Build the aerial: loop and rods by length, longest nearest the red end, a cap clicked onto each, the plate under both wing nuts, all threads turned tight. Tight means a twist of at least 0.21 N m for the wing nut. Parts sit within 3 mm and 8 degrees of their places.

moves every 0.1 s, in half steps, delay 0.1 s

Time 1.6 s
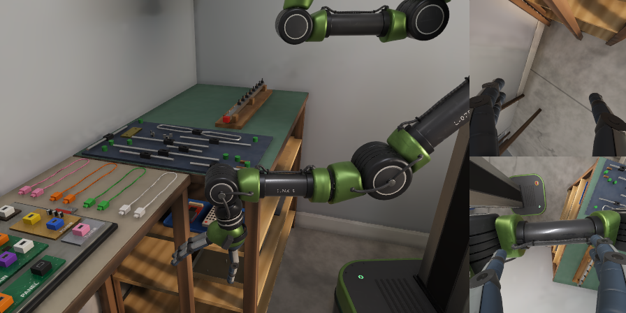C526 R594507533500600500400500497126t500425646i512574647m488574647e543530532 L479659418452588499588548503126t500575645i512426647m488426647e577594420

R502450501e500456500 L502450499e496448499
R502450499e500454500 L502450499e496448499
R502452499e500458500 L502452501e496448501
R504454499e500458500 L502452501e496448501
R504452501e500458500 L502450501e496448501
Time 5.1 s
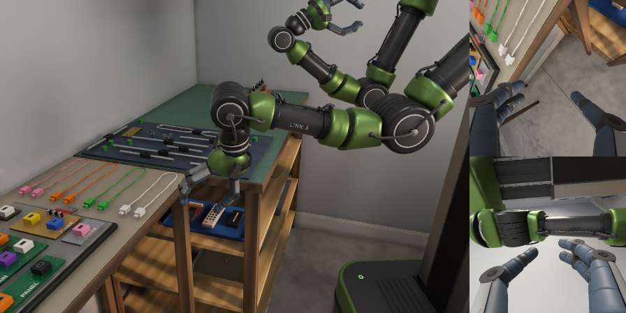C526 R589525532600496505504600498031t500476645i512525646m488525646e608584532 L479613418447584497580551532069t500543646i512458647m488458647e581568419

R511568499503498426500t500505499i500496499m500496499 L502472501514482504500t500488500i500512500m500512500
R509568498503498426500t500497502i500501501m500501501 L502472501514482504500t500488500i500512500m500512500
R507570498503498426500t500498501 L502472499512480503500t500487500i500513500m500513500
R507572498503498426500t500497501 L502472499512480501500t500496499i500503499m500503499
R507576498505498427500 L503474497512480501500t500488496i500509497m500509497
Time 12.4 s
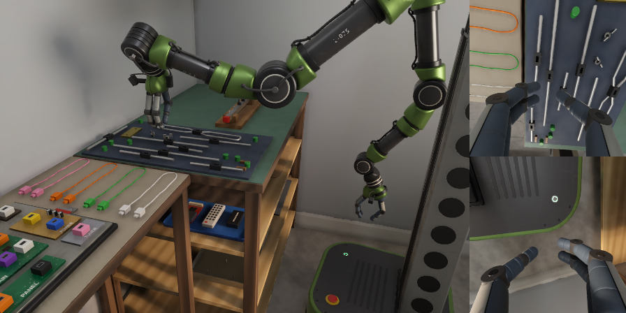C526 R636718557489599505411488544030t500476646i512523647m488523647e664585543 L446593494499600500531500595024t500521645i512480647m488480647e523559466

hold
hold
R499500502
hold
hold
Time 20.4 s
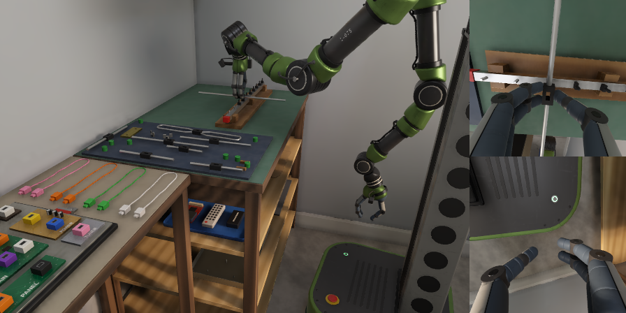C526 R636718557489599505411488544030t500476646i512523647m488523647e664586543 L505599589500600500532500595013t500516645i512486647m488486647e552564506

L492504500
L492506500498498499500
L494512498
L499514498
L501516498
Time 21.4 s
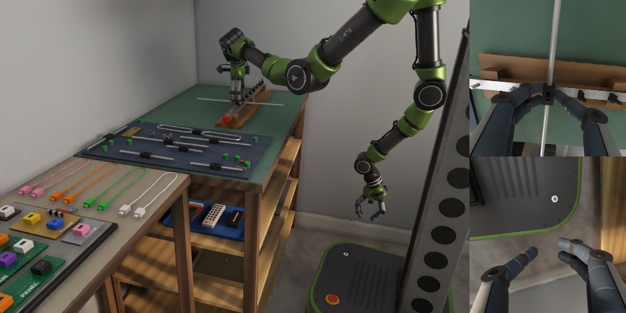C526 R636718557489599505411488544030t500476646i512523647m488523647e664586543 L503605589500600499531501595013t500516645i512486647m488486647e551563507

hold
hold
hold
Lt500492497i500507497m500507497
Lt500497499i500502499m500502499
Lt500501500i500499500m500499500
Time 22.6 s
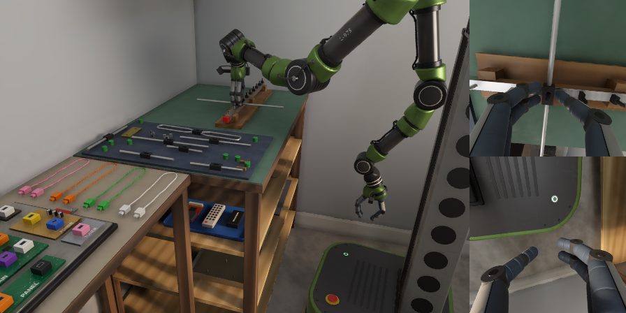C526 R636718557489599505411488544030t500476646i512523647m488523647e664586543 L503606589500600499531501595023t500521646i512481647m488481647e551563507

hold
L501496498
L501484498
L499470496
L493450486
L482440473500502500500
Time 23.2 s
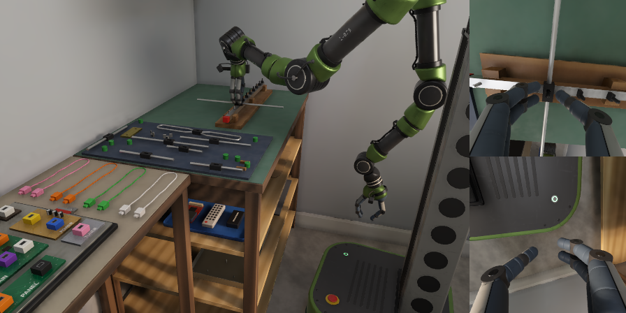C526 R636718557489599505411488544030t500476646i512523647m488523647e664586543 L503603589500600499531501595024t500521646i512480647m488480647e551563507

L463446445
L442462414501504498500
L429482392501504498500
L421494384500504500500
L419498382500506500500
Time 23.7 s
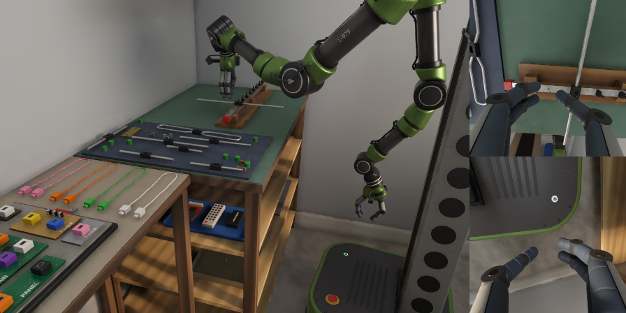C526 R636718557489599505411488544030t500476646i512523647m488523647e664586543 L492594573501600499534500594024t500521646i512480647m488480647e546564501

L419498382500506500500
L421498382500506500500
L423504385500504500500
L430520397500504500500
L440540412500504500500
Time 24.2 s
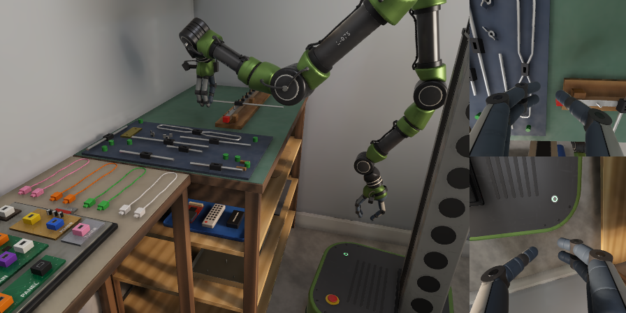C526 R636718557489599505411488544030t500476646i512523647m488523647e664586543 L474594547501600500537500593024t500521646i512480647m488480647e538565489

L461556442
L481562468
L495550488
L501534498
hold
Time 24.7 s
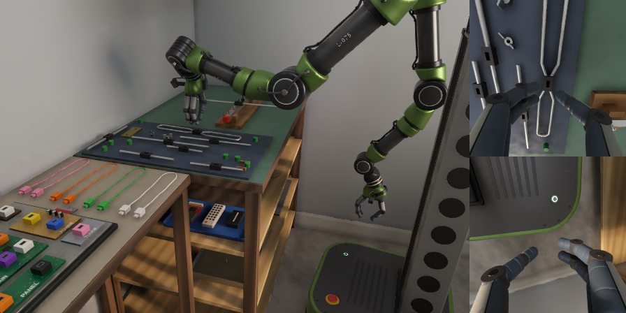C526 R636718557489599505411488544030t500476646i512523647m488523647e664586543 L467606537501600500539500592024t500521646i512480647m488480647e536566483

L502506501
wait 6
L502498501
hold
hold
L500506500
L500514500499502502500
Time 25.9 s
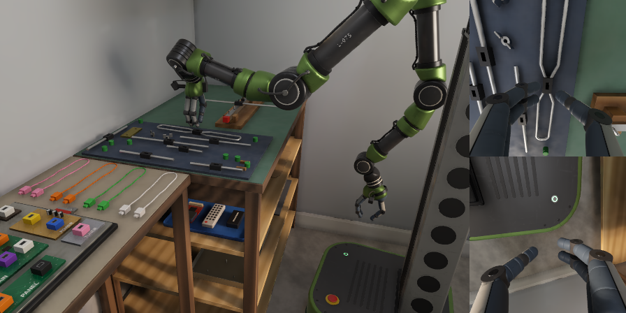C526 R636718557489599505411488544030t500476646i512523647m488523647e664586543 L467608537501600500539500592024t500521646i512480647m488480647e536566483

L500524500
L500530500
L501528498
L501522498
L502516499
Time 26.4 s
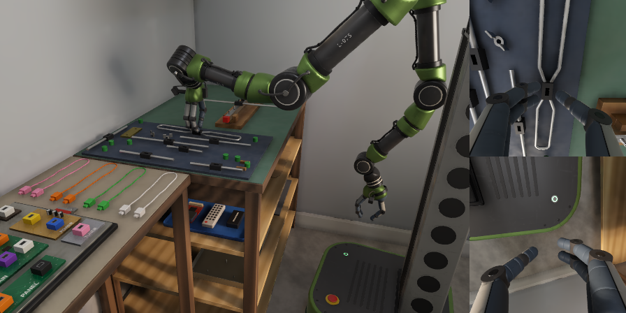C526 R636718557489599505411488544030t500476646i512523647m488523647e664586543 L467613537500600500540500592024t500521646i512480647m488480647e537566483

L502510501
hold
hold
hold
Lt500495500i500506500m500506500
L502500499
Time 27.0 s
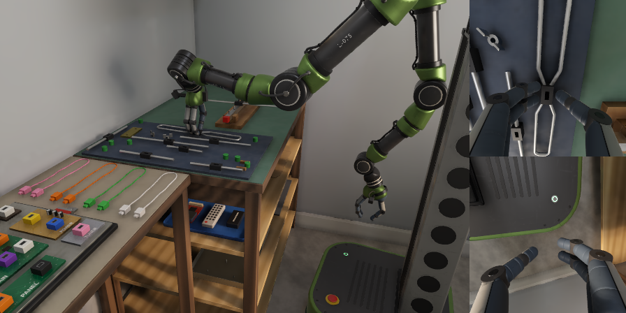C526 R636718557489599505411488544030t500476646i512523647m488523647e664586543 L467615537500600500540500592024t500521646i512480647m488480647e537567483

Lt500495500i500506500m500506500
Li500506500m500506500
Lt500497499i500503499m500502499
Lt500493497i500505498m500505498
Lt500489495i500507496m500507496
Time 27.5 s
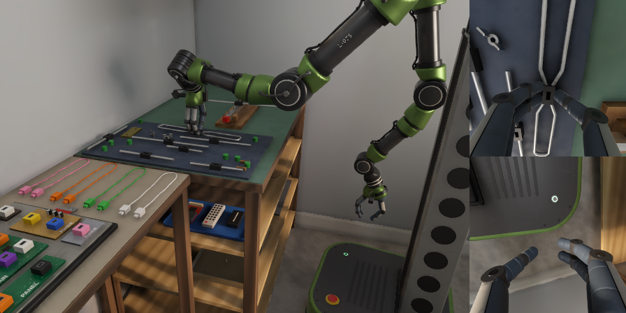C526 R636718557489599505411488544030t500476646i512523647m488523647e664586543 L467615537500600500540500592015t500517646i512486647m488485647e537567483

Lt500488495i500508496m500508496
Lt500489496m500508497
Lt500490496i500509497
hold
hold
L501484498
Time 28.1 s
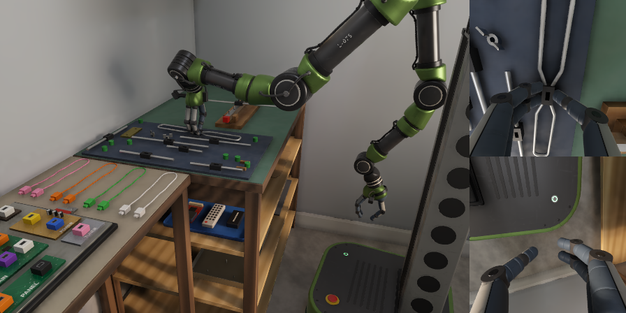C526 R636718557489599505411488544030t500476646i512523647m488523647e664586543 L467616537500600500540500592013t500515645i512485647m488485646e537567483

L501470498
L502444501
L507424506502498501500
L520406526
L534404550500496500500
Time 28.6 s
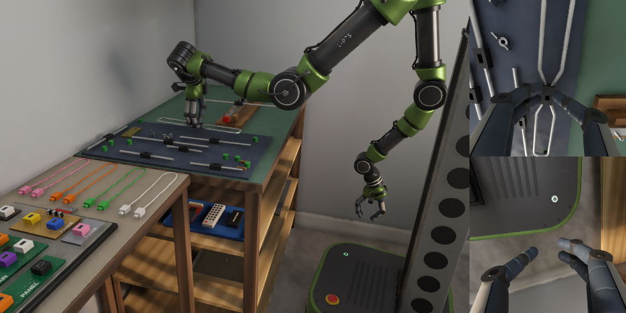C526 R636718557489599505411488544030t500476646i512523647m488523647e664586543 L467607538500600500539500592013t500515645i512485647m488485647e536566483

L553428582
L570458605498496499500
L578484620500496500500
L581492623500496500500
L580498622502496501500
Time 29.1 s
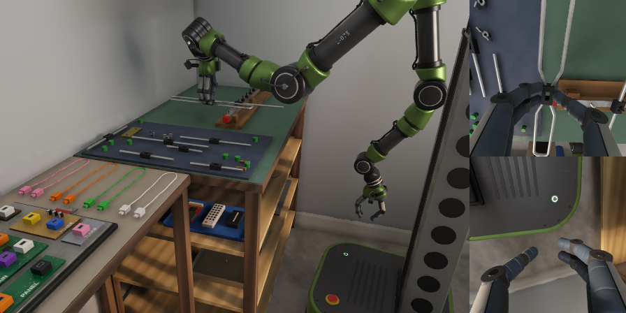C526 R636718557489599505411488544030t500476646i512523647m488523647e664586543 L479594556500600500537501593013t500515645i512485647m488485647e540564493

L580498622502496501500
L580498622502496501500
L580498622500496500500
L577498615500496500500
L570500605
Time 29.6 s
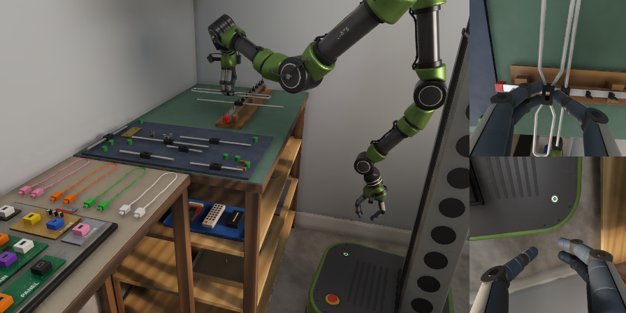C526 R636718557489599505411488544030t500476646i512523647m488523647e664586543 L496593584500600499534501594013t500515645i512485647m488485647e546560506

L555508583502498501500
L539516556
L521522528
L508518510
hold
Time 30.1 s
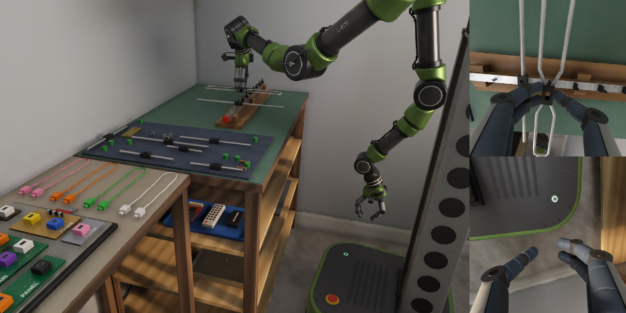C526 R636718558489599505411488544030t500476646i512523647m488523647e664586543 L508596602500600499532501595013t500515645i512485647m488485647e550555516

hold
L501500496
Lt500491497m500509497
hold
hold
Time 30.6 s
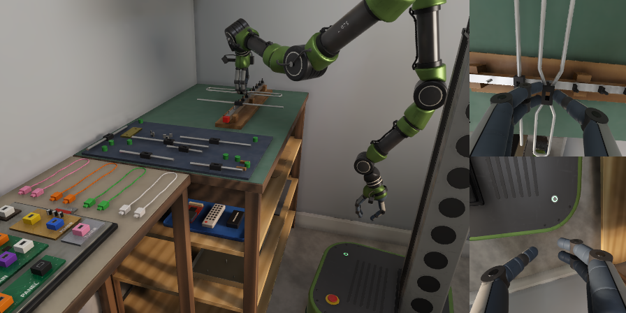C526 R636718557489599505411488544030t500476646i512523647m488523647e664586543 L508598602500600500532500595013t500515645i512485647m488485647e551555516

hold
hold
L499498496
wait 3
L502502499499498498500
L502508499495496497500
